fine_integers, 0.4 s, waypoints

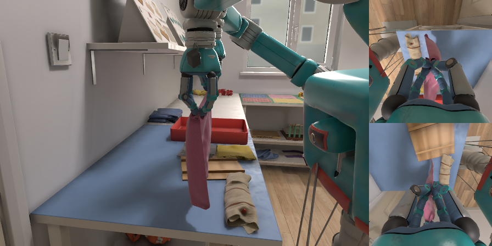R 430 -92 295, 1 1 -100, -68 74 0, 0, tips 0 -4 123, 8 0 126, 0 8 127, -6 0 125. L 442 120 265, 0 1 -100, 74 67 0, 4, tips 0 8 119, 8 0 120, 0 -9 120, -8 0 120. Base. Camera 405 646 371, 12 -96 -24, -99 -13 0
42996,-9205,29519,-11366,29195,98,0,0,-419,12344,793,0,12601,0,794,12665,-637,0,12523,44210,12005,26464,-12708,-28677,-59,359,0,756,11901,783,0,11962,0,-943,11959,-836,0,11978,0,0,0

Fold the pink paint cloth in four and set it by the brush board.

42232,-9448,29902,-11357,29208,94,0,0,1975,10619,-2876,0,9444,0,-3103,9525,2758,0,9534,43546,11915,25749,-12701,-28676,-53,0,0,-435,11093,-1482,0,10349,0,1466,10255,1444,0,10352,11,-3,3
